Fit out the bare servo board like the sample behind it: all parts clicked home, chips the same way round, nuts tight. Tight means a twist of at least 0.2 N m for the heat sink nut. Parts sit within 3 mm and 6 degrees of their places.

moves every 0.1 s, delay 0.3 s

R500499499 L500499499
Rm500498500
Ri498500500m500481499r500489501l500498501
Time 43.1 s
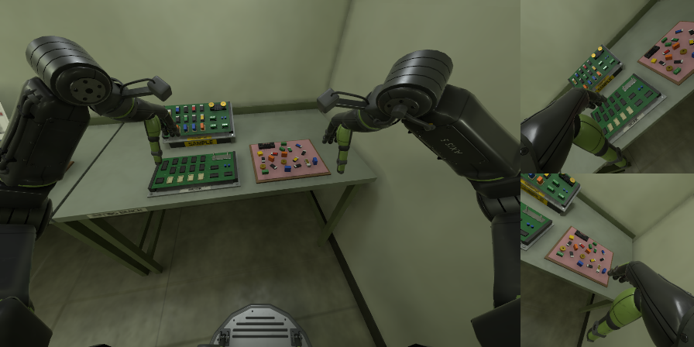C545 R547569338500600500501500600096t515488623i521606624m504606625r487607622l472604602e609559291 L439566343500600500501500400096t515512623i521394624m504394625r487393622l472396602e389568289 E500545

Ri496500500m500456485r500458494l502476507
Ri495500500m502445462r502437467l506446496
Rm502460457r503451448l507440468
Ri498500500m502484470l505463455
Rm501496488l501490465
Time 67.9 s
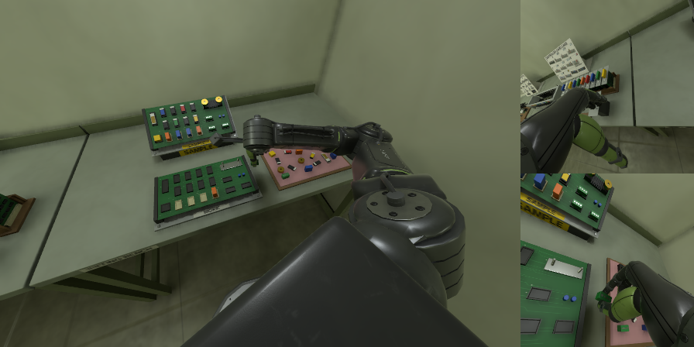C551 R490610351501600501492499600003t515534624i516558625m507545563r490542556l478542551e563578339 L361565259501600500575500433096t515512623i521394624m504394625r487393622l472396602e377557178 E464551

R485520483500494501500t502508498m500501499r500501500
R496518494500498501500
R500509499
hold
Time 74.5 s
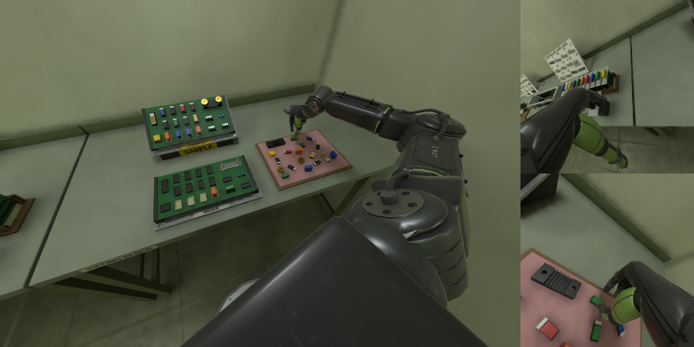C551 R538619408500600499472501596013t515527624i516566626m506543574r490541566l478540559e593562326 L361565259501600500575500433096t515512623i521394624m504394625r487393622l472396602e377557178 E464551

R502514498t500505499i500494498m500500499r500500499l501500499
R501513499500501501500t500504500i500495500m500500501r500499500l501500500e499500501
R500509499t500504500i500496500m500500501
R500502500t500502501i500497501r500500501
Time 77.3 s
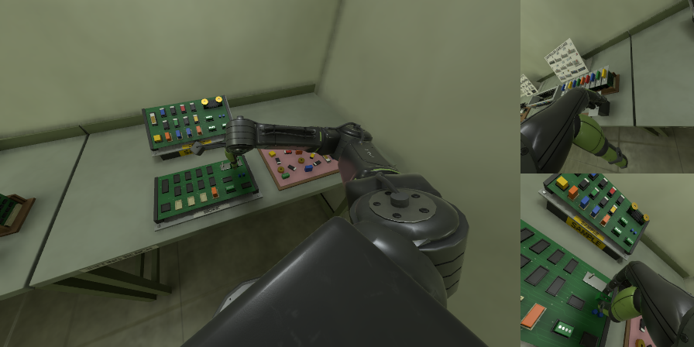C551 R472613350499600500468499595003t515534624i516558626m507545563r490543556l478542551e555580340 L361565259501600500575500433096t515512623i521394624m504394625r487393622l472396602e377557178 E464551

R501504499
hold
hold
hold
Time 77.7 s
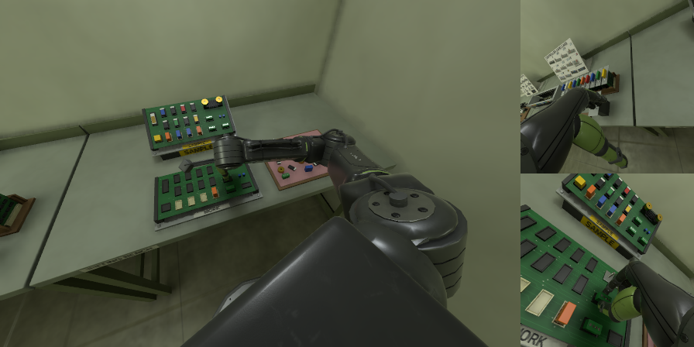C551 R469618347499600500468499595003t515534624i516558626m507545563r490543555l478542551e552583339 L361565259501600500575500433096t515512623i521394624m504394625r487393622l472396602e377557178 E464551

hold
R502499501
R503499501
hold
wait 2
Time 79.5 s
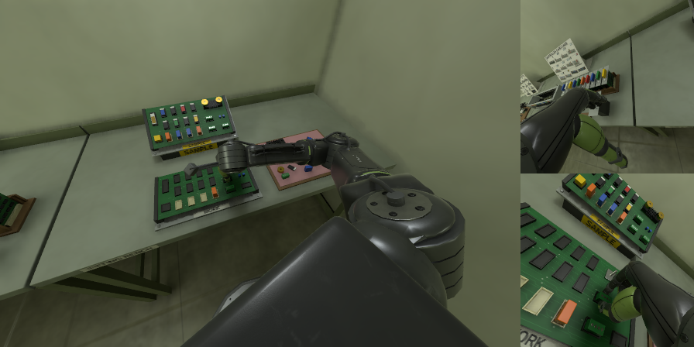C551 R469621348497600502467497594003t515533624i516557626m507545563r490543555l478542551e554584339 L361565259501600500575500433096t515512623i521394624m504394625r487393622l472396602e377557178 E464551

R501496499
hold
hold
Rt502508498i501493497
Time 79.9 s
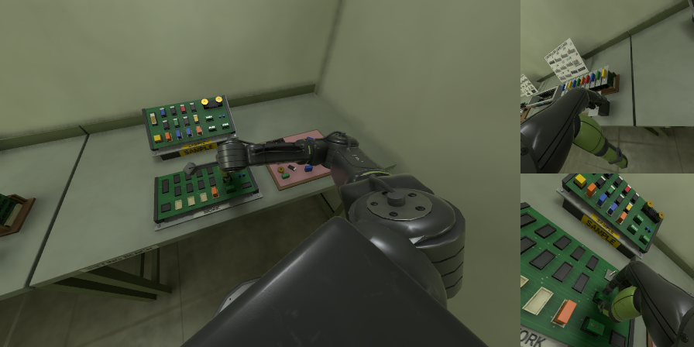C551 R470621347497600501467498594003t515533624i516558626m507545563r490543555l478542551e554584338 L361565259501600500575500433096t515512623i521394624m504394625r487393622l472396602e377557178 E464551

R501498500t500502499i500497499
Rt500499500i500501500
R501495500t500497500i500503500
R502486500t500495500i499505500
R506479501500501500500t500499500i500501500
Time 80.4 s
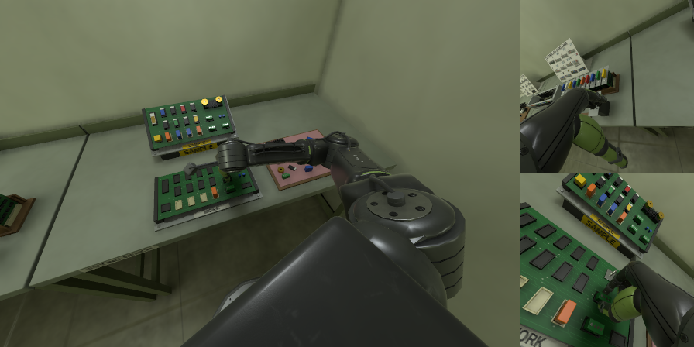C551 R470621347497600501467498594004t515533624i516558626m507545563r490543555l478542551e554584338 L361565259501600500575500433096t515512623i521394624m504394625r487393622l472396602e377557178 E464551

R523479509499505499500t500492500i499509500m500499504r500498504l500499503
R541483517499509499500t500489500i500513500e534482499
R552490520500512500500m500499508r500498507l501498506e546480494
R556495522500514500500l500499504
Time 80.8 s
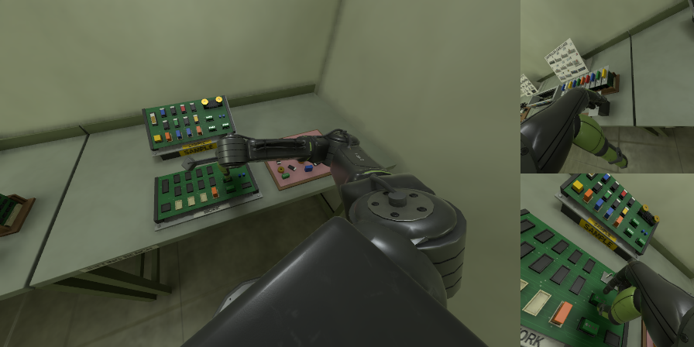C551 R472615348497600501469498595009t515529624i515562626m507545563r490543556l478542551e557581339 L361565259501600500575500433096t515512623i521394624m504394625r487393622l472396602e378557178 E464551

R557498522499515499500m499500506r500500504l500500503
R557499522499516499500r500500502l500500502
R556500523499517499500m500500502r500500502
R556500523499517499500r500500502
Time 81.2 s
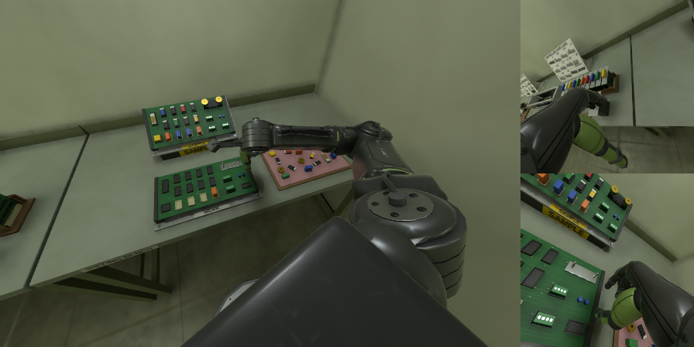C551 R494611357498600501487499599026t515519624i515575626m507543571r490541563l478540557e577572335 L361565259501600500575500433096t515512623i521394624m504394625r487393622l472396602e377557178 E464551

R556500522499517500500m500500501l501500501
R556499522500517500500
R556499522500516499500
R556501522499515499500
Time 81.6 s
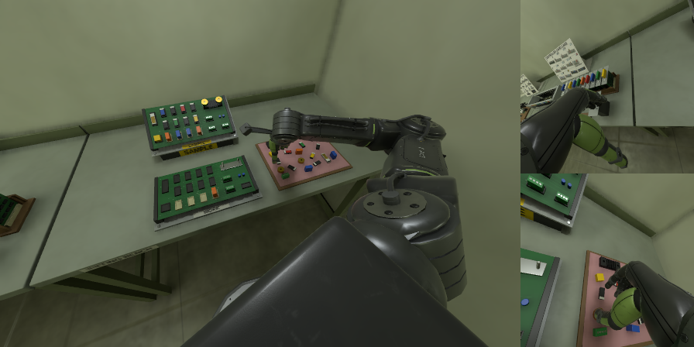C551 R519611367499600500513500599026t515518624i515575626m506543574r490541565l478540558e594561326 L361565259501600500575500433096t515512623i521394624m504394625r487393622l472396602e377557178 E464551

R554506521499514500500
R548510519500511500500
R531516512500507499500
R514518505500504499500
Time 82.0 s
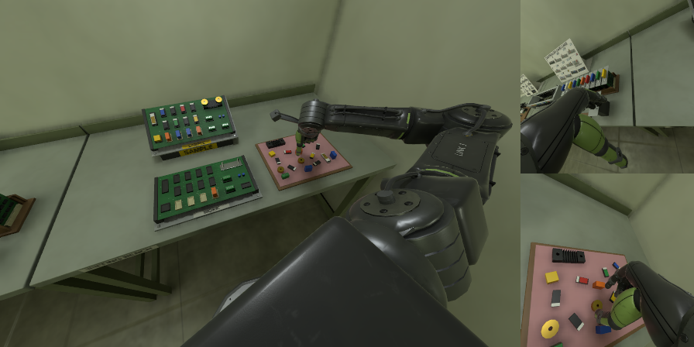C551 R543612377499600499536502593026t515518624i515575626m506543574r490541566l479540559e603550317 L360565259501600500575500433096t515512623i521394624m504394625r487393622l472396602e377557178 E464551

R504512502
hold
hold
hold
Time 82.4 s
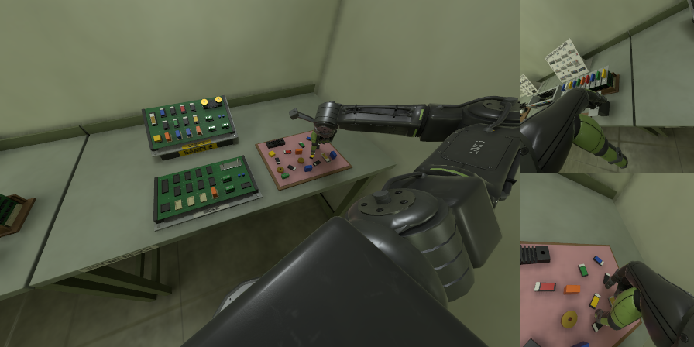C551 R555619381499600498545502589026t515518624i515575626m506543574r490541566l479540559e604548315 L360565259500600500575500433096t515512623i521394624m504394625r487393622l472396602e377557178 E464551

hold
hold
R498499499
hold
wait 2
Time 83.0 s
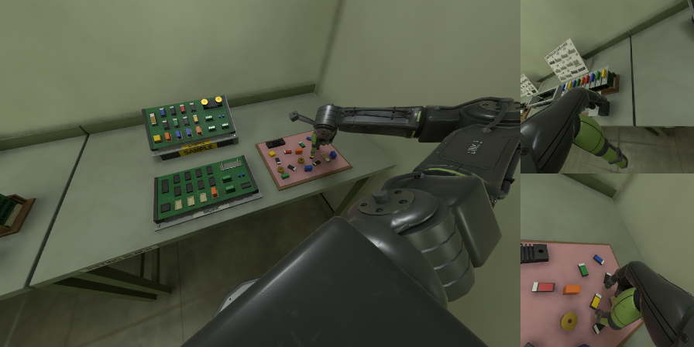C551 R555619382499600499545501589026t515518624i515575626m506543574r490541566l479540559e604549316 L360565259500600500575500433096t515512623i521394624m504394625r487393622l472396602e377557178 E464551

R500507499
R500515499501501500500t501501500i500498499
R500518499t500505500i500493499m500500499r500500499
R500516499i499495500m500501500r500499500
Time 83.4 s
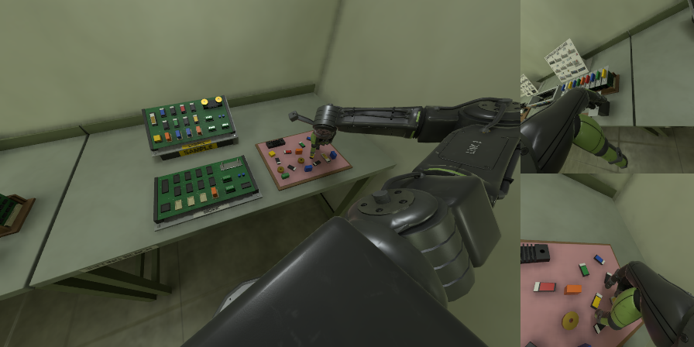C551 R555619382499600499545501589026t515518624i515575626m506543574r490541566l479540559e603549316 L360565259501600500575500433096t515512623i521394624m504394625r487393622l472396602e377557178 E464551

R500511499t500505500i500496500
Rt500504500i500496500m500500501
R500503498t500504500i500496500
R500503499t500504500
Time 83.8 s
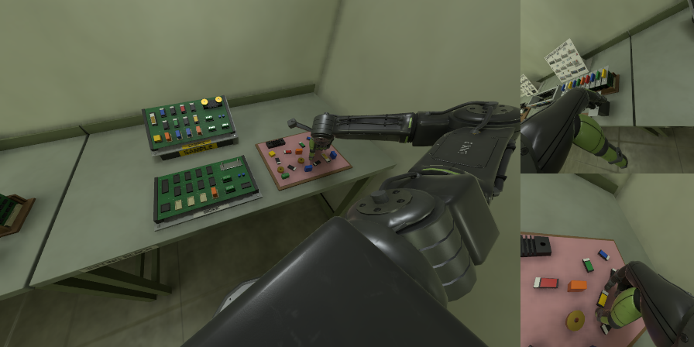C551 R555627382499600500546500589019t515523624i515569625m506544574r490540566l479540559e602551317 L360565259501600500575500433096t515512623i521394624m504394625r487393622l472396602e377557178 E464551

Rt500502499i500498499
Rt501506498i501493498m500500498r500501498l500500499
R500501498t501511497i502489497m500500497r500500497l500500497
R500491498t501510498m500500497r500500497
R498478498m500500497r500500497l501500498
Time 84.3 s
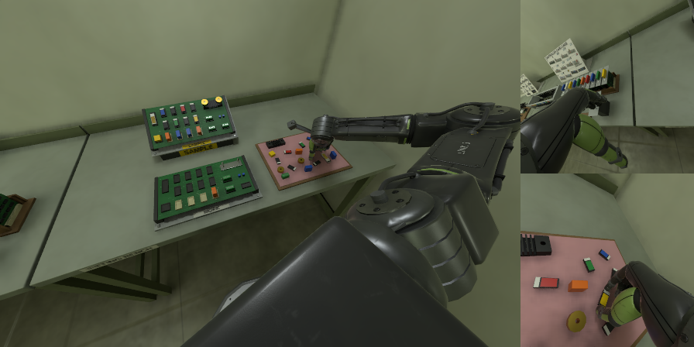C551 R555627382500600501546500589017t515524624i515569625m506543574r490540566l479540559e602552318 L361565259501600500575500433096t515512623i521394624m504394625r487393622l472396602e377557178 E464551

R487466495500497500500m500500497r500500497l501501498
R473462489500493500500m500500497r500500497l501501498
R457471483500490500500i501490498m500500497r500500497l500500498
R446486479500488500500m500500497r500501497l500500498
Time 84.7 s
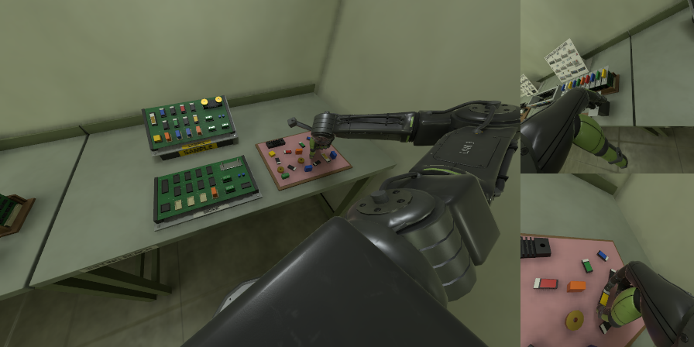C551 R554621381499600500545500589015t515526624i516568625m506543570r490540562l479540556e603549316 L360565259500600500575500433096t515512623i521394624m504394625r487393622l472396602e377557178 E464551

R441495477500487500500
R440498478500485500500m500500497r500501498l500501498e471529525
R441499478500484500500e466526525
R441499477501484501500
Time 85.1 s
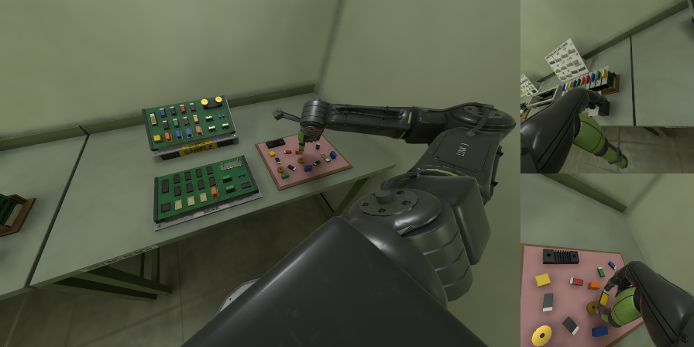C551 R530611372499600500528500596015t515525624i515568625m506543566r490541558l479540553e597559323 L360565259500600500575500433096t515512623i521394624m504394625r487393622l472396602e377557178 E464551

R442499476500484501500m500501498r499501499l500501499
R442499477500484500500
R442499478501484500500
R442499477501485501500m500501500r500502499e451515515
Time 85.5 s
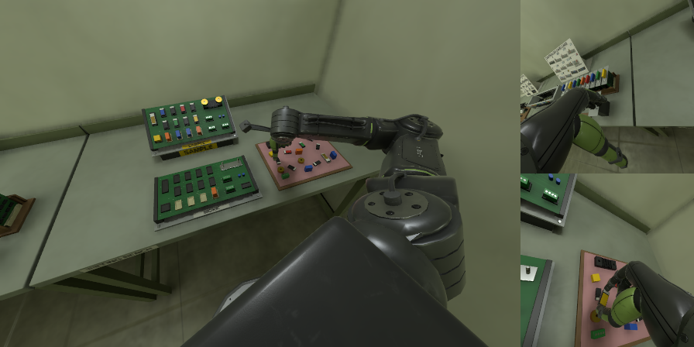C551 R504611362499600500504500600015t515525624i515568625m506544564r490541557l478541551e580570334 L361565259501600500575500433096t515512623i521394624m504394625r487393622l472396602e377557178 E464551

R442500477500485501500
R442500477500486501500
R444505478500488501500
R450510480501490501500
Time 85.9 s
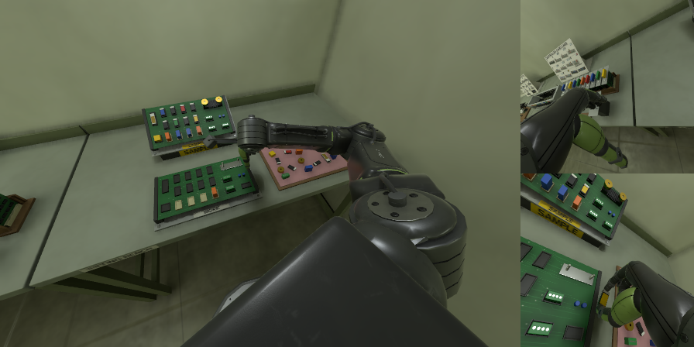C551 R481611354499600501483499599016t515525624i515568625m506545563r490543556l478542551e558578340 L361565259501600500575500433096t515512623i521394624m504394625r487393622l472396602e377557178 E464551

R468517486500493501500
R487520494500497501500e490507496
R498513499500499501500
hold
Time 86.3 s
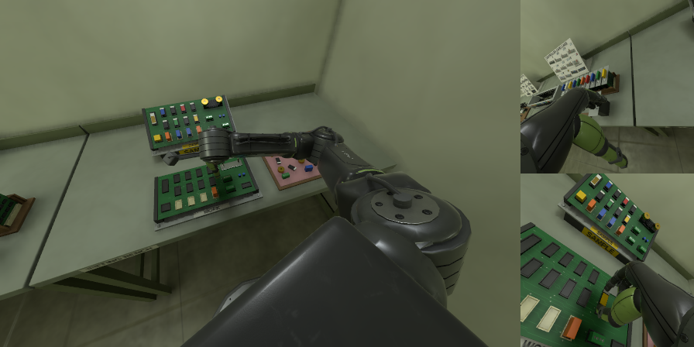C551 R457615344499600501466499594016t515525624i515568625m506545563r490543556l478542551e540583340 L361565259501600500575500433096t515512623i521394624m504394625r487393622l472396602e378557178 E464551

R502500500
hold
hold
hold
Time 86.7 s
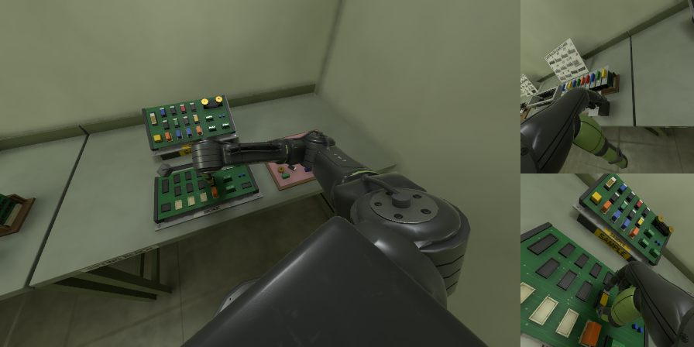C551 R456619344498600501465499594016t515525624i515568625m506545563r490543556l478542551e539584340 L361565259501600500575500433096t515512623i521394624m504394625r487393622l472396602e377557178 E464551

R502499500
R503499500
hold
hold
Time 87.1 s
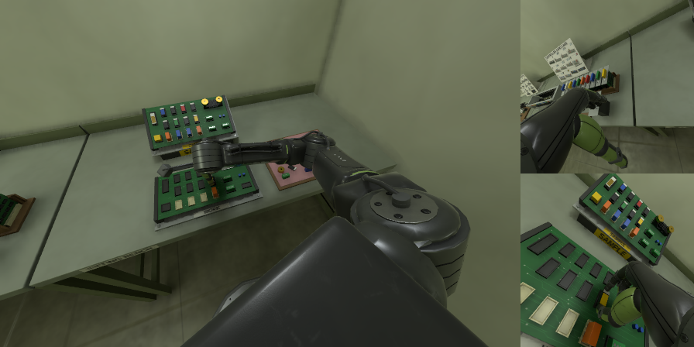C551 R456619344498600501465499594016t515525624i515568625m506545563r490543556l478542551e540584340 L361565259501600500575500433096t515512623i521394624m504394625r487393622l472396602e378557178 E464551

hold
R501500500501501501500
R502501500
R502503500
R502504500
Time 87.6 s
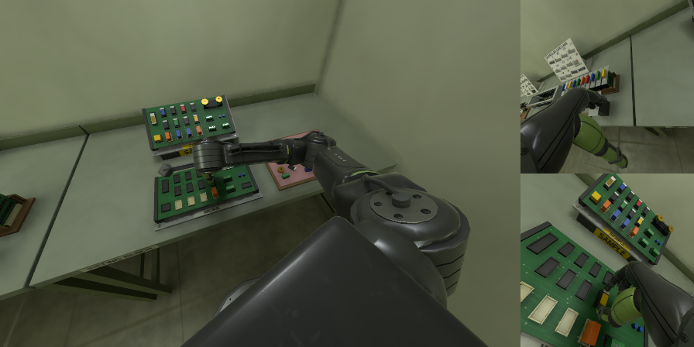C551 R456619344497600502466498594016t515525624i515568625m506545563r490543556l478542551e540585340 L361565259501600500575500433096t515512623i521394624m504394625r487393622l472396602e377557178 E464551

R501505500
R501505500
R501505500
R502506499
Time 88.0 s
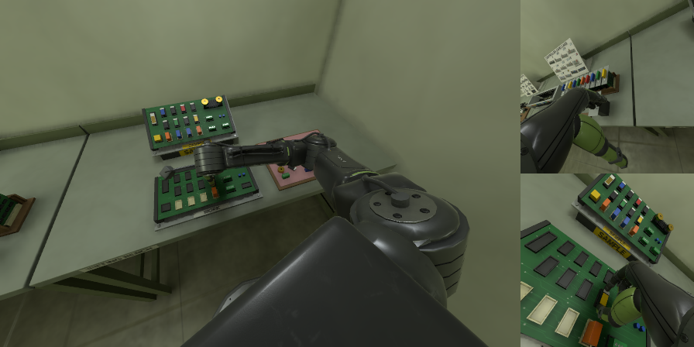C551 R456621344497600502466497594016t515525624i515568625m506545563r490543556l478542551e540586339 L361565259501600500575500433096t515512623i521394624m504394625r487393622l472396602e377557178 E464551

R502507499500500500500
R502506500
R502501500
R502497499
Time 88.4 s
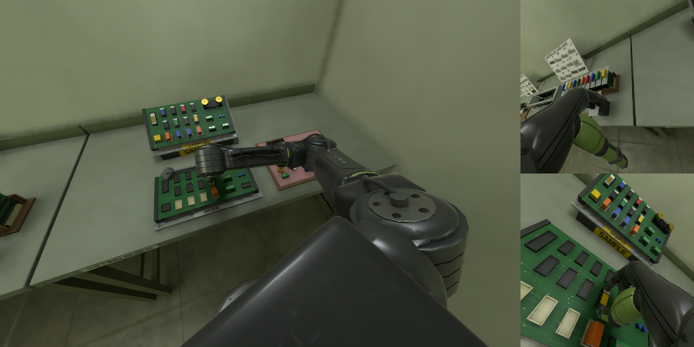C551 R456622345496600503466496594016t515526624i515568625m506545563r490543556l478542551e541586339 L361565259501600500575500433096t515512623i521394624m504394625r487393622l472396602e377557178 E464551

R501496499
hold
hold
hold
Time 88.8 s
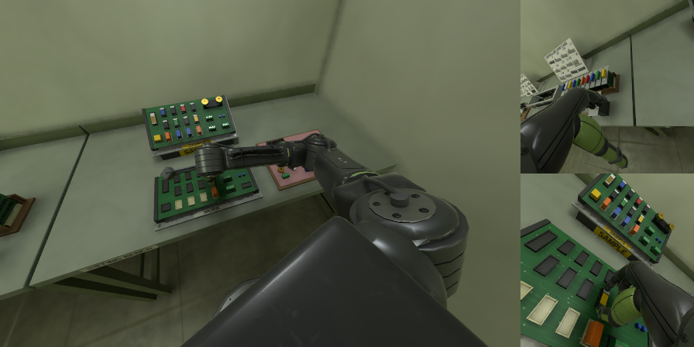C551 R457621344497600502466497594016t515526624i515568625m506545563r490543556l478542551e541586339 L361565259501600500575499433096t515512623i521394624m504394625r487393622l472396602e378557178 E464551

R501498500t501507499i501492498
R501499500t500502500i500497500
R501498500t500499500i500501500
R502495500t500497500i500503500
R503485500t500497500i500503500
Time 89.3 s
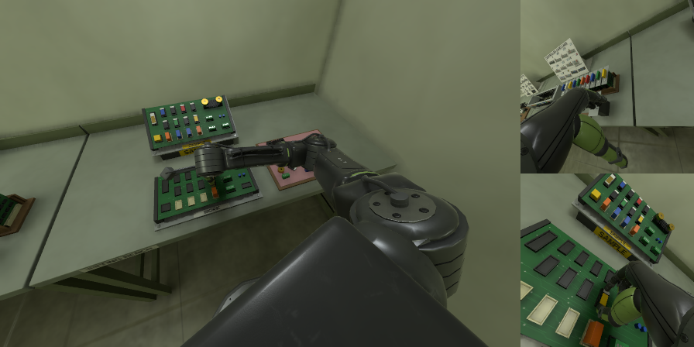C551 R456621344497600502466497594017t515525624i515569625m506545563r490543556l478542551e541586339 L361565259501600500575500433096t515512623i521394624m504394625r487393622l472396602e378557178 E464551

R507476502500501500500t500499500i500501500m500500501r500499501l500500501
R526477512500504500500t500496500i500504500m500499505r500498504l500498504e520485506
R546482522500506500500t500496500m500498507r500499503l500499503
R558489527499508499500m500498508r500498506l501498505
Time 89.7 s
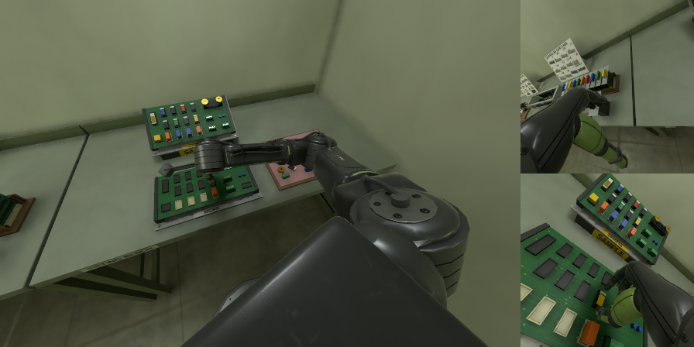C551 R458616345497600502466497594021t515523624i515572625m506545563r490543556l478542551e541584340 L361565259501600500575500433096t515512623i521394624m504394625r487393622l472396602e378557178 E464551

R562496528499509499500m500500506r500499504l500500503
R562499529500510500500t500499500r500500504l500500503
R561499529499510499500m500500502r500500502l500500502e556477485
R560499529499511499500m500500501r500500502e552474482
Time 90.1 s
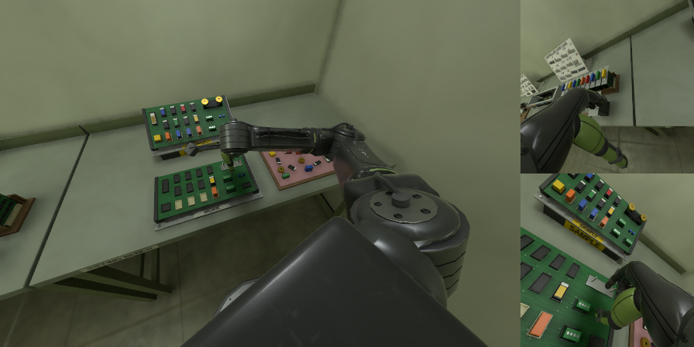C551 R480611356498600502478498597025t515519624i515575625m506543572r490540562l478540556e563577339 L361565259501600500575500433096t515512623i521394624m504394625r487393622l472396602e377557178 E464551

R560499529499512499500r500500502e548473479
R561500528499512499500r500500502l501500501
R561499529500511500500
R561499529500511500500l500499501
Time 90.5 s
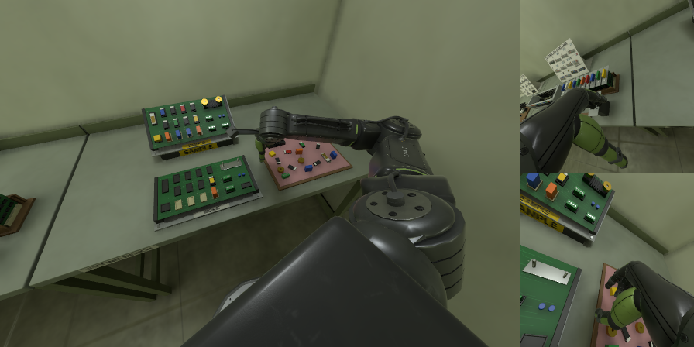C551 R507611369499600501494499600026t515519624i515575625m506543574r490541565l478540558e586566331 L361565259501600500575500433096t515512623i521394624m504394625r487393622l472396602e377557178 E464551

R561499528499511500500l500499501
R561500528499511500500
R560500529500510499500
R558504528500509499500
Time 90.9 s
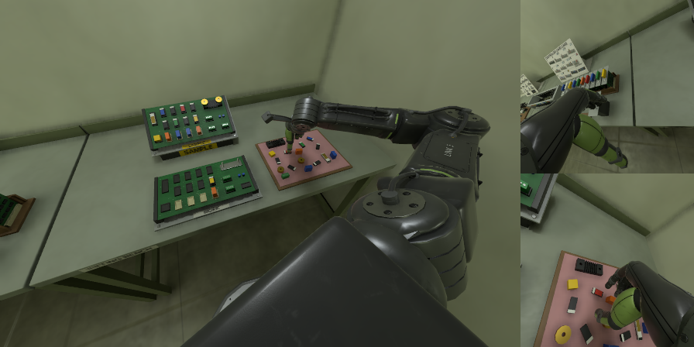C551 R534611381499600500511500599026t515519624i515575625m506543574r490541566l478539560e600554320 L360565259501600500575500433096t515512623i521394624m504394625r487393622l472396602e377557178 E464551

R553509525500508500500
R537516517500505500500
R518519508
R505514502
